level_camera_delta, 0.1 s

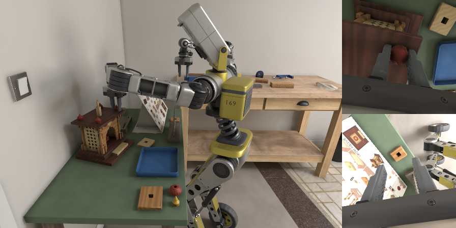R 84 325 1451, 0 100 0, 92 0 -40, 42. L -289 416 1064, 0 100 0, 95 0 -33, 26. Base. Camera 633, 0 39 92, 100 0 0

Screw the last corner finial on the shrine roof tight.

R500500500 L500500500500559500495
